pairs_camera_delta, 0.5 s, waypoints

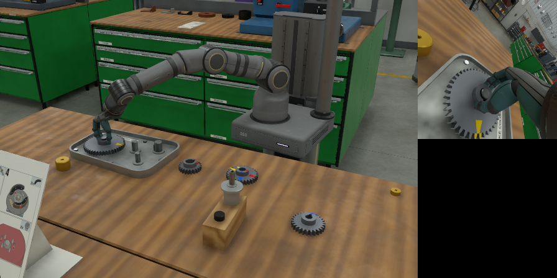R -351 0 1446, 0 90 44, -75 -29 60, 37, tips 12 14 105, 18 64 105, 3 64 105. Base. Camera 669, -1 -90 -43

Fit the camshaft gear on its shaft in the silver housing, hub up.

position x=+1 y=-1 z=-1 rotation rx=+0.0 ry=+0.0 rz=-0.1 grip=+14 thumb thumb_x=+0 thumb_y=-8 thumb_z=+0 index index_x=-1 index_y=+8 index_z=+0 middle middle_x=+0 middle_y=+8 middle_z=+0 | base forward=+0 left=+0 turn_left=+0.0
